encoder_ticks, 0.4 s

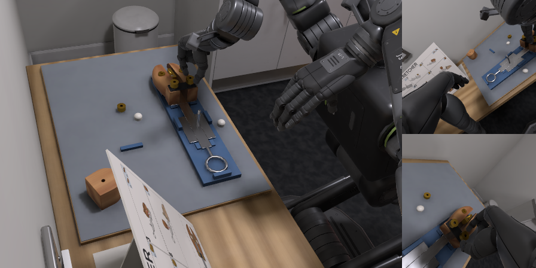R joints 157 26 -121 116 107 -98 137, 438 -173 102, 0 -1 -100, 42 -91 0, 13, tips 16 28 124, 15 66 125, 7 45 63, -10 43 56, -22 42 51. L joints 138 35 -59 130 109 -114 99, 310 107 208, 0 0 -100, -100 0 0, 96, tips 15 12 123, 21 -106 124, 4 -106 125, -13 -107 122, -28 -104 102. Torso joints 141. Camera 715 605 718, -27 -66 -70, -95 30 9
3835,2341,667,3371,3271,935,3602,13,16,28,124,15,66,125,7,45,63,-10,43,56,-22,42,51,3622,2443,1376,3523,3286,755,3169,96,15,12,123,21,-106,124,4,-106,125,-13,-107,122,-28,-104,102,141

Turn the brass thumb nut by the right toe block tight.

3746,2609,823,3524,3043,1097,3036,13,15,27,124,15,66,125,6,43,71,-10,42,61,-21,39,57,3619,2443,1375,3524,3284,756,3169,96,15,12,123,21,-106,124,4,-106,125,-13,-107,122,-28,-104,102,143
